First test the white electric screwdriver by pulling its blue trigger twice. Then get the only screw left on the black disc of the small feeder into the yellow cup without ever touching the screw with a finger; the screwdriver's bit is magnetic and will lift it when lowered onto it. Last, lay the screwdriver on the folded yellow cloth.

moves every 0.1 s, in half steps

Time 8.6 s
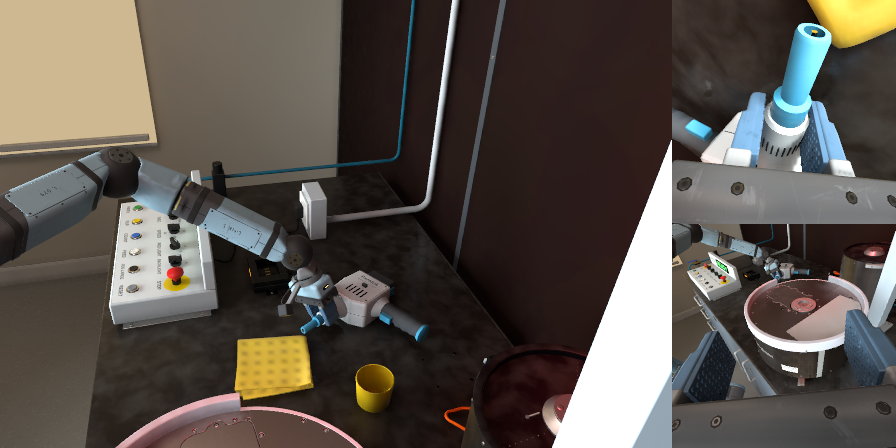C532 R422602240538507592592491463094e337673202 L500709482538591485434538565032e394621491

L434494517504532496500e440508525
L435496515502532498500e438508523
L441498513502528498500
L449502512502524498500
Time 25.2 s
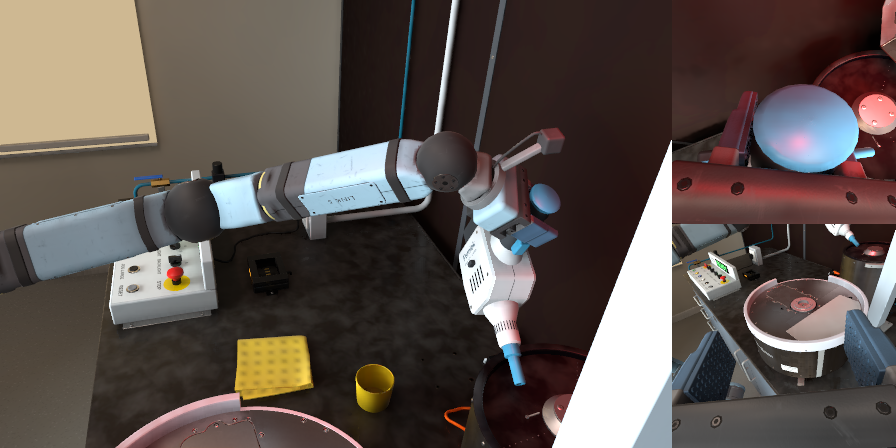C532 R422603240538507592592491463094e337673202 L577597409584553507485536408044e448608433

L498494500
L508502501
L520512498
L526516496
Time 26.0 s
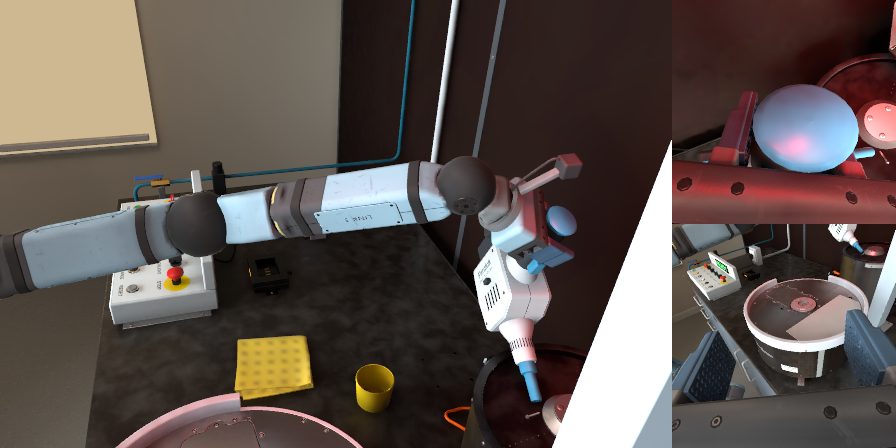C532 R422603240538507592592491463094e337673202 L584605408584553507485536408044e451609425

L493494487
L493492485
L493494487
L493494489
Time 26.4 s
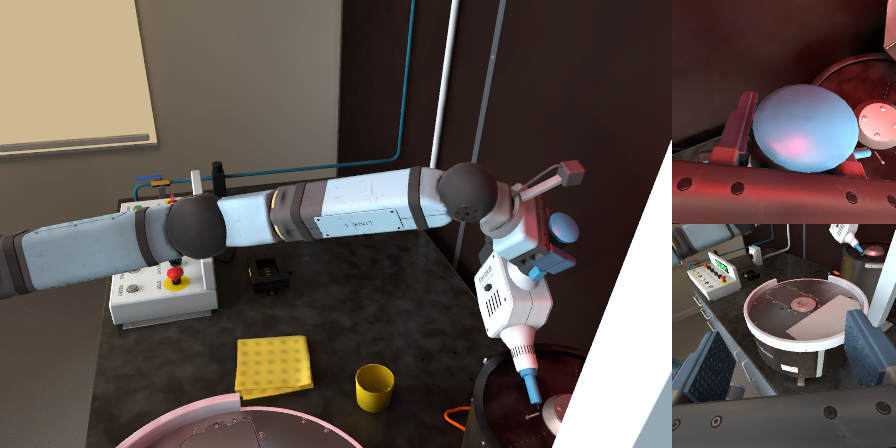C532 R422603240538507592592491463094e337673202 L584606406584553507485536408044e451609424

L493492491506500500500
L493490491
L494484496
L494478498
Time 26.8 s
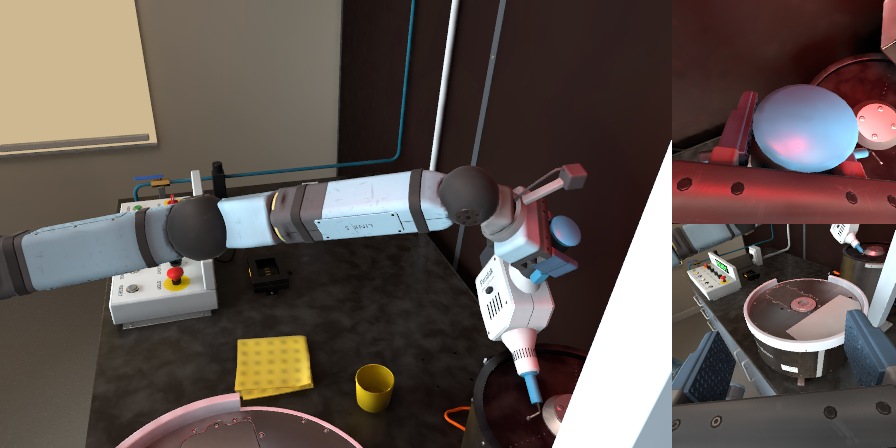C532 R422603240538507592592491463094e337673202 L585606405584553507485537408044e452609424

L492466501
L490454501
L490444503
L492442503
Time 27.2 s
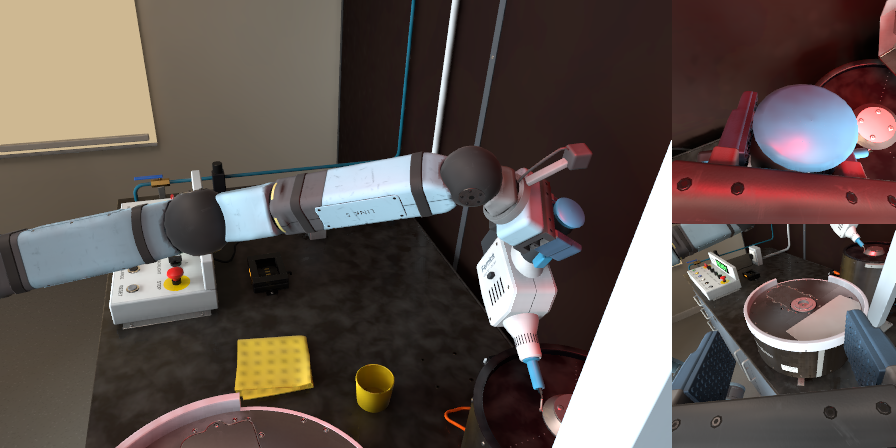C532 R422603240538507592592491463094e337673202 L584598406584553508485537408044e452606421

L494450503
L492464503
L492476501
hold
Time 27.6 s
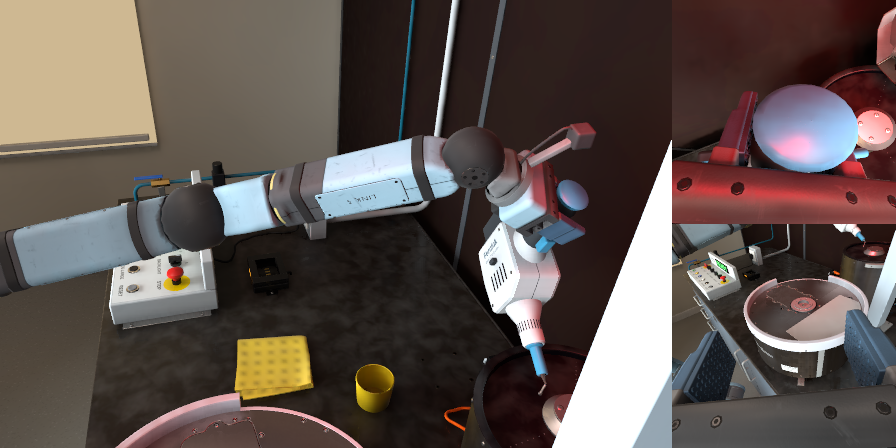C532 R422603240538507592592491463094e337673202 L584594406584553507485537408044e452602419

hold
hold
hold
hold
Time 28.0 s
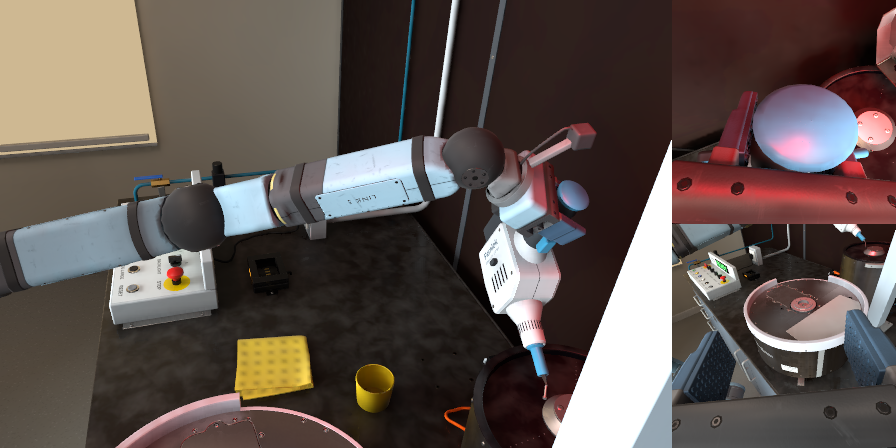C532 R422603240538507592592491463094e337673202 L584594406584553507485537408044e452602419

L490486497
L488484497
L488482497
L488484499
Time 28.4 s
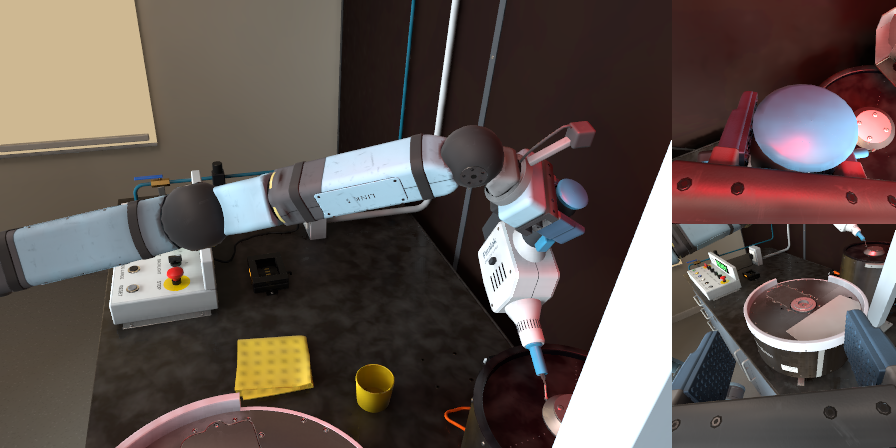C532 R422603240538507592592491463094e337673202 L584593406584553507485537408044e452602420

hold
hold
hold
hold
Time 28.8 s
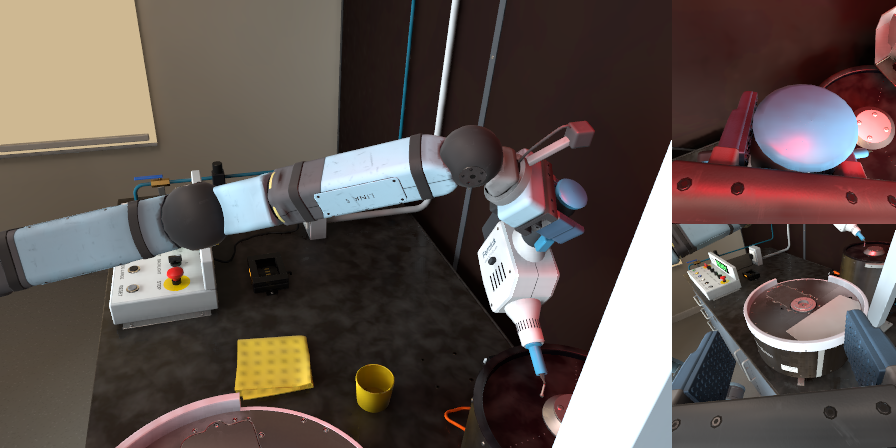C532 R422603240538507592592491463094e337673202 L584593406584553507485537408044e452602420

hold
hold
hold
hold
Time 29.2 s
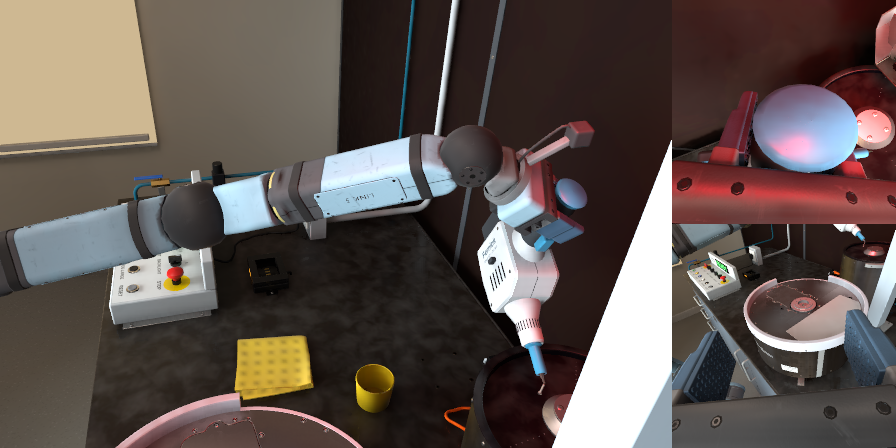C532 R422603240538507592592491463094e337673202 L584593406584553507485537408044e452602420

hold
hold
hold
hold
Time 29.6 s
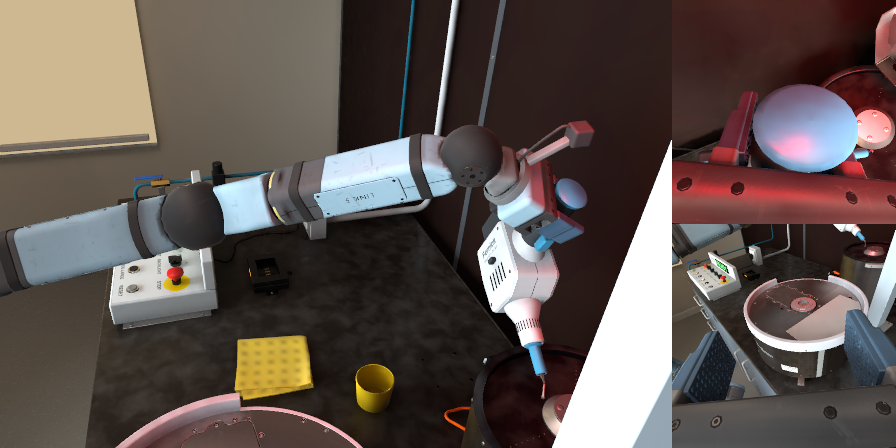C532 R422603240538507592592491463094e337673202 L584593406584553507485537408044e452602420

hold
hold
hold
hold
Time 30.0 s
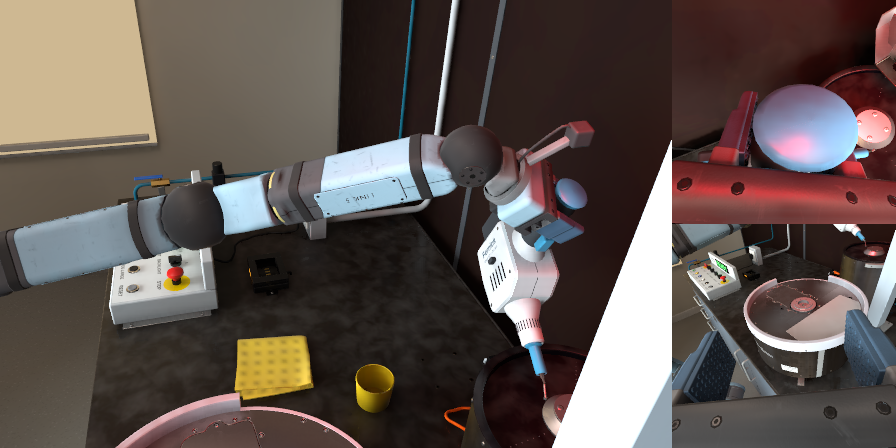C532 R422603240538507592592491463094e337673202 L584593406584553507485537408044e452602420

hold
hold
hold
hold
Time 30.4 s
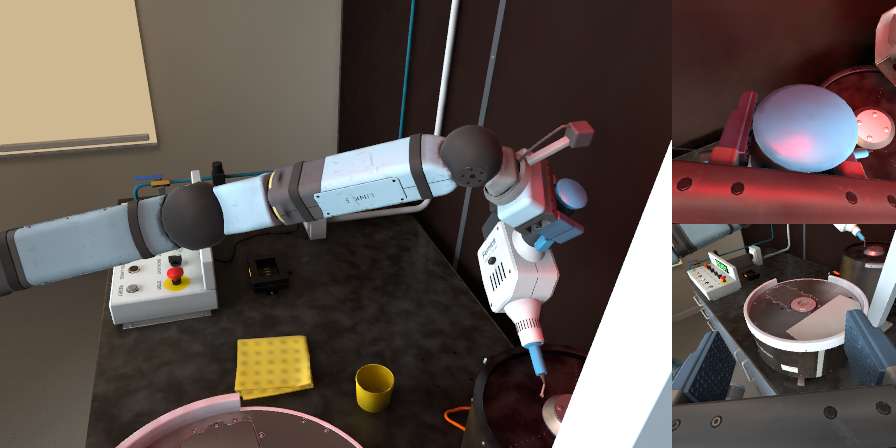C532 R422603240538507592592491463094e337673202 L584593406584553507485537408044e452602420

hold
hold
hold
hold
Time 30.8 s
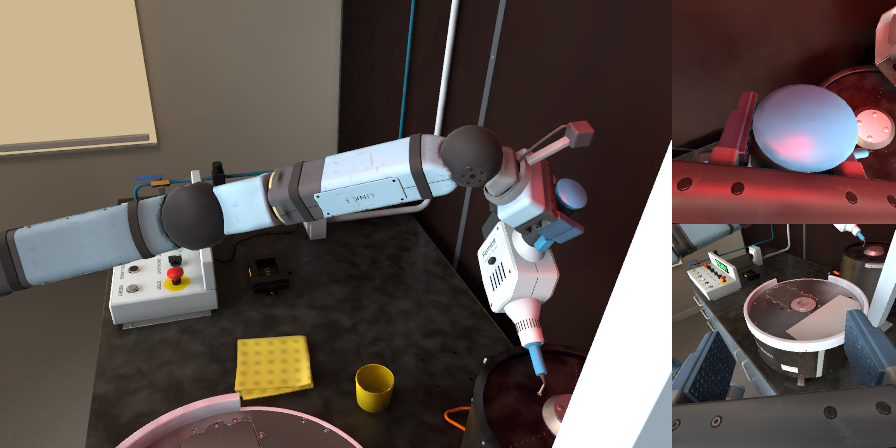C532 R422603240538507592592491463094e337673202 L584593406584553507485537408044e452602420

hold
hold
hold
hold
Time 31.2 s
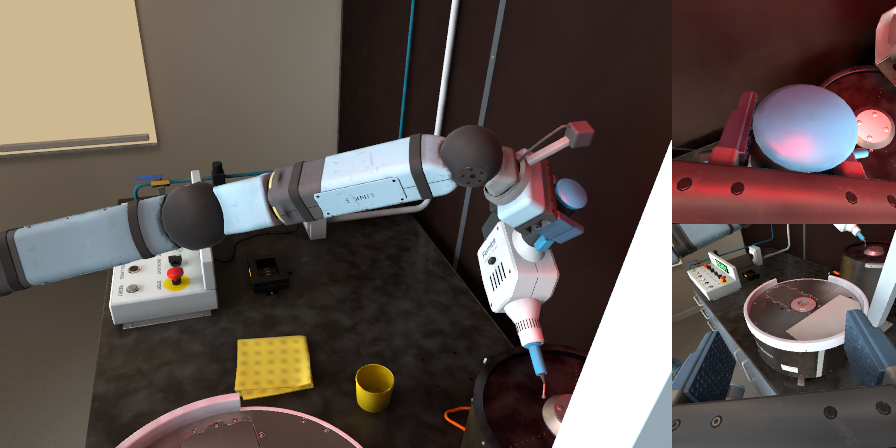C532 R422603240538507592592491463094e337673202 L584593406584553507485537408044e452602420

hold
hold
hold
hold
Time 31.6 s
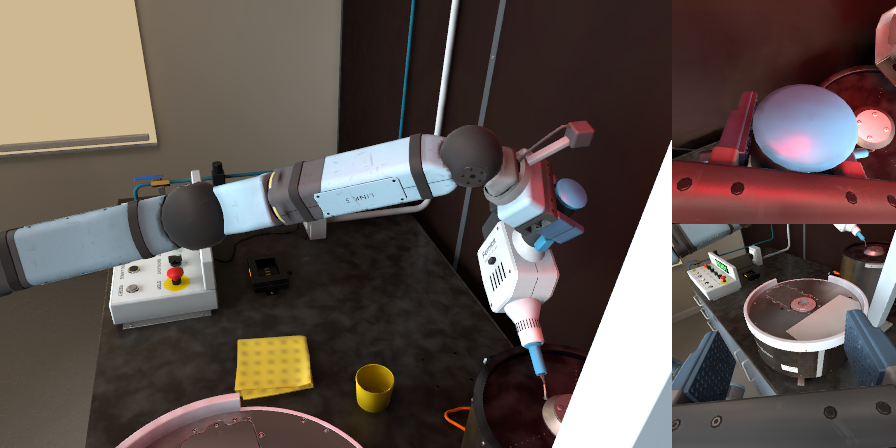C532 R422603240538507592592491463094e337673202 L584593406584553507485537408044e452602420

hold
hold
hold
hold
